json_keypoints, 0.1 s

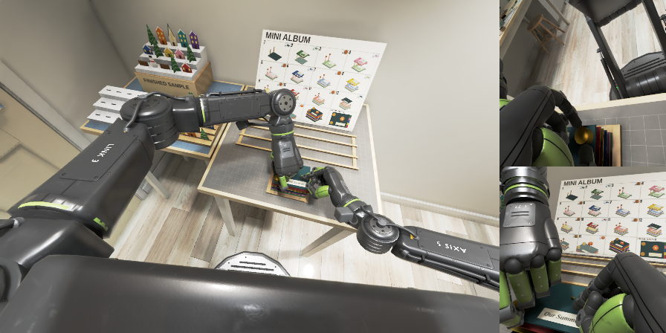R 378 -135 63, 38 65 -66, 91 -17 37, 0, tips 21 44 80, 17 50 125, 6 44 74, -10 40 66, -22 39 60. L 379 -58 55, 1 -1 -100, 95 32 1, 11, tips 18 -30 106, 17 -69 108, 6 -44 64, -9 -40 57, -22 -41 51. Base. Head 5 57. Camera 91 4 547, 55 5 -83, 9 -100 0
{"right": {"points": [331.6, -212.5, 142.1, 368.4, -133.0, 59.6, 386.7, -136.3, 66.9], "thumb": [20.8, 44.1, 80.2], "index": [16.8, 50.5, 125.3], "middle": [6.1, 43.6, 74.1], "ring": [-9.9, 40.1, 65.9], "little": [-21.9, 38.8, 59.7]}, "left": {"points": [377.6, -56.7, 174.9, 393.6, -52.6, 55.0, 364.0, -62.7, 54.8], "thumb": [18.0, -30.0, 106.5], "index": [17.1, -69.0, 108.1], "middle": [6.3, -43.5, 63.9], "ring": [-9.4, -40.3, 56.7], "little": [-22.0, -40.9, 51.4]}, "base": [0.0, 0.0, 0.000], "head": [0.086, 0.987]}

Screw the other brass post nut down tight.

{"right": {"points": [332.5, -212.6, 139.9, 369.0, -133.2, 57.1, 387.4, -136.6, 64.3], "thumb": [20.8, 44.3, 80.3], "index": [14.8, 56.5, 126.3], "middle": [6.1, 43.6, 74.0], "ring": [-9.9, 40.1, 65.8], "little": [-22.1, 38.7, 60.0]}, "left": {"points": [377.5, -56.8, 175.0, 394.5, -52.1, 55.1, 362.5, -63.1, 54.9], "thumb": [18.0, -27.1, 106.5], "index": [16.9, -69.4, 108.1], "middle": [6.3, -43.5, 68.4], "ring": [-9.4, -40.3, 60.2], "little": [-21.0, -39.9, 54.9]}, "base": [0.1, -0.1, 0.000]}
